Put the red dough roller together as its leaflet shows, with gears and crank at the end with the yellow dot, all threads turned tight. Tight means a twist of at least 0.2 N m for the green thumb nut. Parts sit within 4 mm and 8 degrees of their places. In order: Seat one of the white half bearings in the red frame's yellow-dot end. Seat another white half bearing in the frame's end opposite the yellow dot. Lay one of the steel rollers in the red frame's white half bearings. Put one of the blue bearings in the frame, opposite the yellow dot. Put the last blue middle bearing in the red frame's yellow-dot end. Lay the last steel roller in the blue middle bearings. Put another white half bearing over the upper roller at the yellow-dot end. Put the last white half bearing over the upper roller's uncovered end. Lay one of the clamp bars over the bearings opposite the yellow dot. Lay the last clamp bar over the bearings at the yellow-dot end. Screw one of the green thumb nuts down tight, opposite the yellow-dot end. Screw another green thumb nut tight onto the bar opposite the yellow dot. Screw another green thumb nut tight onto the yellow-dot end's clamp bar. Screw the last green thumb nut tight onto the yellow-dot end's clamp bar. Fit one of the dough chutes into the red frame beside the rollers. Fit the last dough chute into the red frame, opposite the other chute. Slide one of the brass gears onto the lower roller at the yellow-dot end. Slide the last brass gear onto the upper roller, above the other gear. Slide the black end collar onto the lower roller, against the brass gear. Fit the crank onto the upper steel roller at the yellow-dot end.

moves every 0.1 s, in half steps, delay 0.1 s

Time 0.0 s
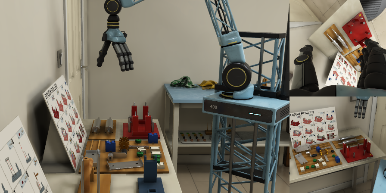C513 R460562697500600500579500439152t500408676i530590678m500590678r470590678e569453697

hold
B495500500
B482500500
B466500500
B457500500
B458500501
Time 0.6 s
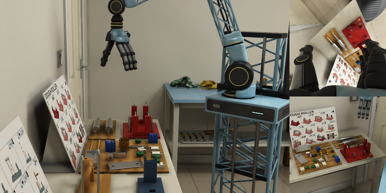C513 R464562703500600501579500439152t500408676i530590678m500590678r470590678e574453703

B468500501
hold
hold
hold
hold
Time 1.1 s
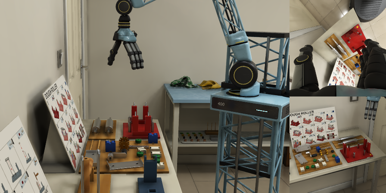C513 R472562713500600500579500439152t500408676i530590678m500590678r470590678e582453713

hold
hold
hold
hold
R501488498
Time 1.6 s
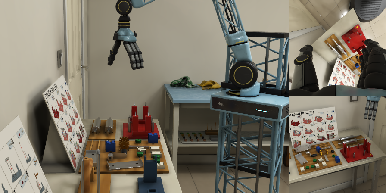C513 R472562713500600500579500439152t500408676i530590678m500590678r470590678e581453713

R502480494
R506484477
R513498458500502500500
R517508434500506500500
R524514417500508500500
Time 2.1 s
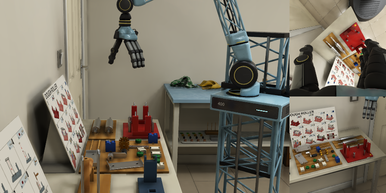C513 R474559708500600500579500438152t500408676i530590678m500590678r470590678e583452711

R528518405500514500500
R528520400500520500500
R529518399500524500500
R529518399498524499500
R528520400498524499500
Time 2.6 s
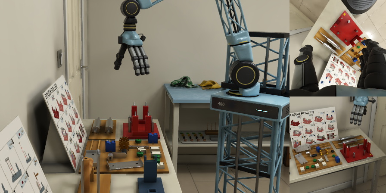C513 R481564681500600501567501426152t500408676i530590678m500590678r470590678e586451705

R528520400498526499500
R528520400500526500500
R529520399499526502500
R529520399497524500500
R528520400498524499500
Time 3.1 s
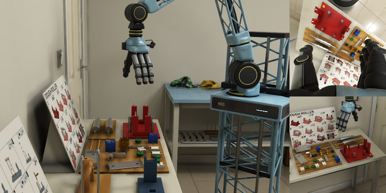C513 R489570655499600501548501412152t500408676i530590678m500590678r470590678e585451698

R528520400498524499500
R528520400498526499500
R528518400499526502500
R528520400499524502500
R529520399498524499500
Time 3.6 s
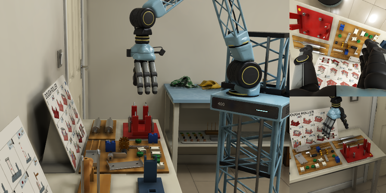C513 R495574631500600501528501404152t500408676i530590678m500590678r470590678e581453690

R529520399498524499500
R528520400497520500500e473518462
R529520403499516502500
R524520417500510500500
R519520430498504499500
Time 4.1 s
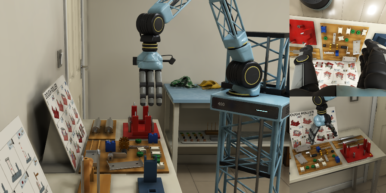C513 R504580603500600501507501400152t500408676i530590678m500590678r470590678e575458679

R512520455497502500500
R506520477
R503516492
R501512498
hold
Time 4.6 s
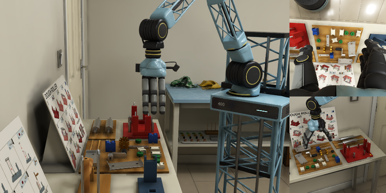C513 R506585594500600500506500400152t500408676i530590678m500590678r470590678e571461673

hold
R500500500
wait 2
Ri500502499r500502499
Ri500511495r500511495
Ri500517491r500517491
Ri500523487r500523487
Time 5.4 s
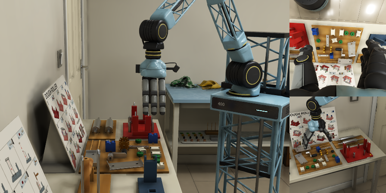C513 R506586594500600500506500400152t500408676i530593677m500590678r470593677e571461673

Ri500521487r500521487
Ri500518487r500518487
hold
hold
hold
R500494500t500504500m500497500
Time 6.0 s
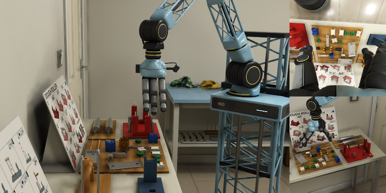C513 R506586594500600500506500400152t500407676i530623658m500590678r470623658e571461673

R500490500t500507500m500493500
R499490502500498500500t500509500m500491500
Rt500510500m500490500
R496506502500496500500t500510499m500490499
R495516504501492498500t500508499m500490499
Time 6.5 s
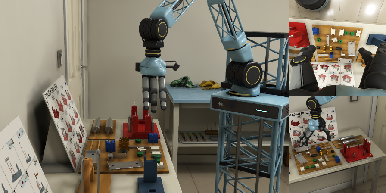C513 R506584594500600500507500400136t500419676i530623658m500578679r470623658e571461673

R494522505500486497500t500507500m500490500
R492522504498482499500t500506500m500490500
R494522505498478499500t500507500m500489500
R495522504500474497500t500507500m500489500
R492524504500470497500t500508499m500489500
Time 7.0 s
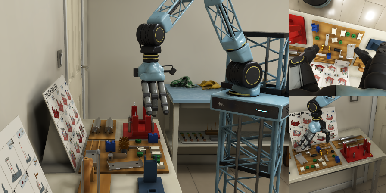C513 R504590595502600500522499403109t500430676i530623658m500562678r470623658e568462673

R492526504500468497500t500508499m500489500
R495524504501464496500t500509500m500488498
R493524503501462496500t500509500m500488493
R492524504501464496500t500509500m500488488
R494524505500464497500t500509500m500490485
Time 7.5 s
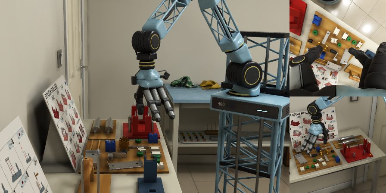C513 R502596596505600501552498415078t500441676i530623658m500543673r470623658e561466674

R494524505501464498500t500509500m500491489
R494524505502462497500t500510495m500491494
R493524503502462497500t500511490m500491498
R493526503501464496500t500511486m500495500
R493524503502464497500t500510486m500496500
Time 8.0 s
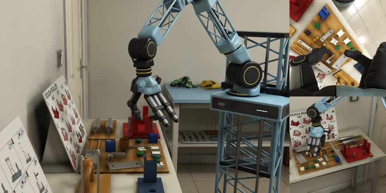C513 R501602598507600504576497434051t500455672i530623658m500529660r470623658e553471674

R495526504502464497500t500510491
R495524504502462497500t500508496m500499500
R495524504502462497500t500507499
R493524503503464500500t500496504m500499500
R493524503503464500500t500503501m500499500
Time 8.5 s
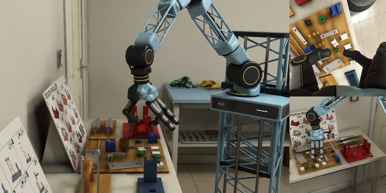C513 R499609599508599509594495467032t500470657i530623658m500525660r470623658e547476673

R495524504504464498500m500501500
R495524504504462498500m500501500
R495526504503464500500
R495524504503464500500
R494524505503464500500e480518501
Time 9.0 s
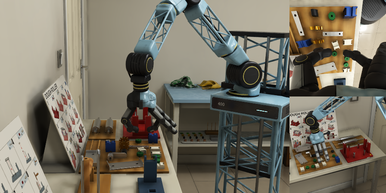C513 R498616600505599514600494500031t500472658i530623658m500526660r470623658e542481672

R495526504503466500500
R495528504503470500500
R496528502503474500500
R496528502503480500500
R495524504502486501500
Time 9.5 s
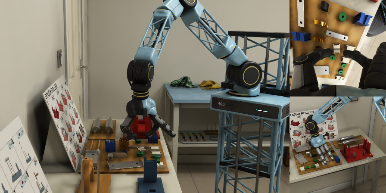C513 R496623601502598518596493528030t500472658i530623658m500526660r470623658e537485671

R496522502500492500500
R499520502500496500500
R499518502
R499510502
R499506502
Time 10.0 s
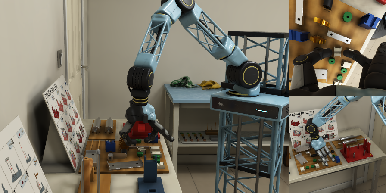C513 R495628601501598519594493533030t500472658i530623658m500526660r470623658e535488670

R500504500
hold
R500500500
hold
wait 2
R503508495
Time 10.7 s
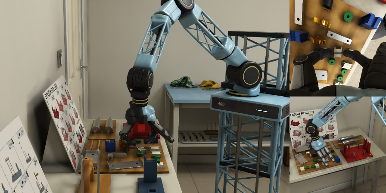C513 R495629601501598519594493533030t500472658i530623658m500526660r470623658e534489670

R507516490
R507526490
R505528493
R502524497
R500516497
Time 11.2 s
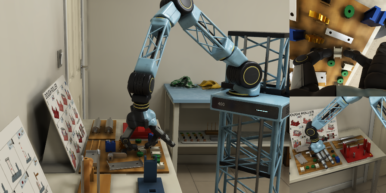C513 R496634600501598519594493533030t500472658i530623658m500526660r470623658e533491667

R500508500
Rm500500501
Rt500503499m500498501
Rt500504499m500497501
Rt500505499m500497501
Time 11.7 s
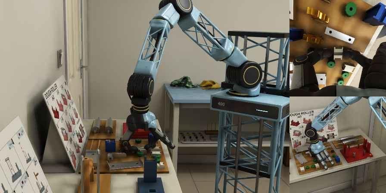C513 R496635599502598519594492533028t500473658i530623658m500524659r470623658e532493667

Rt500504500m500497501
Rt500503500m500497501
Rt500499499m500499500
Rt500501498i500499501m500496498r500499501
Rt500504497i500495504m500492496r500495504
Rt500506497i500491507m500491496r500491507
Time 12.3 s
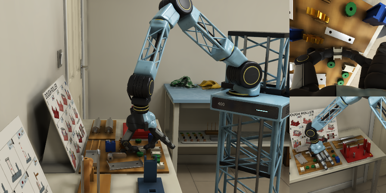C513 R496635599502598519594492533022t500476658i530623658m500521659r470623658e532493667

Rt500506498i500492507m500491497r500492507
Rt500506498i500492506r500492506
Ri500492505m500491497r500492505
Rt500506498i500492505m500490497r500492505
R500500500500500500500i500492505r500492505
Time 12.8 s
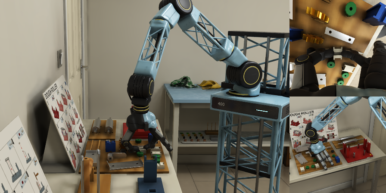C513 R496635599502598519594492533019t500478657i530611668m500520658r470611668e532493667

Ri500492505r500492505
hold
hold
R500500500500500500500t500507497i500498501m500489496
hold
